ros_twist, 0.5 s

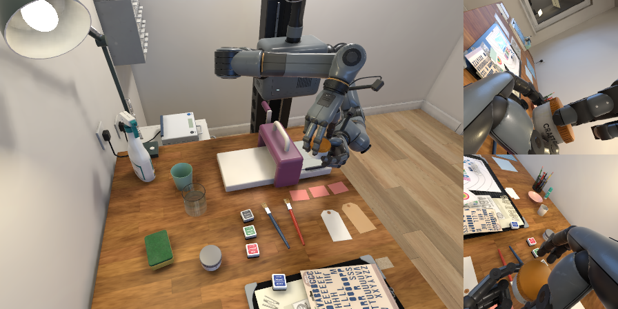R 627 -148 1000, 6 4 -100, 53 -85 0, 78, tips 17 -2 124, 28 93 125, 6 93 124, -13 40 67. L 629 -145 957, 11 -97 20, -98 -8 15, 33, tips 16 -11 124, 26 -75 125, 6 -45 64, -14 -43 57. Camera 1111 -514 1446, -73 16 -67, 22 98 0

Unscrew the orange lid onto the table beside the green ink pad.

right_twist: {linear: {x: 0.000, y: 0.000, z: -0.005}, angular: {x: 0.00, y: 0.00, z: 0.00}}
right_gripper: {position: 0.061}
right_thumb: {thumb_x: 0.000, thumb_y: 0.016, thumb_z: 0.000}
right_index: {index_x: -0.003, index_y: -0.019, index_z: 0.000}
right_middle: {middle_x: 0.000, middle_y: -0.017, middle_z: 0.000}
right_ring: {ring_x: 0.000, ring_y: 0.000, ring_z: 0.000}
left_twist: {linear: {x: 0.000, y: 0.000, z: 0.000}, angular: {x: 0.00, y: 0.00, z: 0.00}}
left_gripper: {position: 0.017}
left_thumb: {thumb_x: 0.000, thumb_y: 0.000, thumb_z: 0.000}
left_index: {index_x: 0.000, index_y: 0.000, index_z: 0.000}
left_middle: {middle_x: 0.000, middle_y: 0.000, middle_z: 0.000}
left_ring: {ring_x: 0.000, ring_y: 0.000, ring_z: 0.000}
